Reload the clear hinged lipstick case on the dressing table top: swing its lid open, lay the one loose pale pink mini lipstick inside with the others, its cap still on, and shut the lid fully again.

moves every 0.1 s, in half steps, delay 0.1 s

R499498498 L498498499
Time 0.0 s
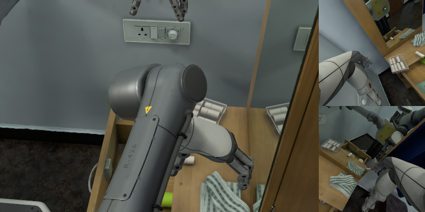C548 R519663363500600500599500490103t509490633i525612635m507613635r489613631e469623282 L496664482500600500401500510104t509510633i525388635m506387635r489387631e408659528

L493522502499508496500
L484560506496522491500
L478588511493530488500
R498498501 L478596511493532488500
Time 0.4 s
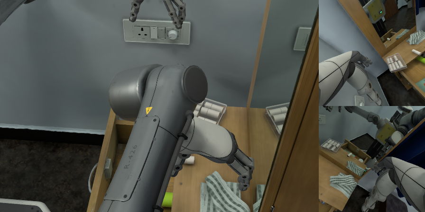C548 R519663363500600500599500490103t509490633i525612635m507613635r489613631e469623282 L495672483504600498402504520104t509510633i525388635m506387635r489387631e405667528

L478596511493532488500
L478594511493532486500
L478594511493532486500
L478594511495532488500
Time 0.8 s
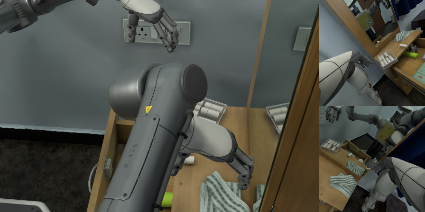C548 R519663363500600500599500490103t509490633i525612635m507613635r489613631e469623282 L491693485513599490411516542104t509510633i525388635m506387635r489387631e391689522

L480594511495532488500
L480594511495532486500e462552465
L485570509496524491500e476538473
L493532504497512495500
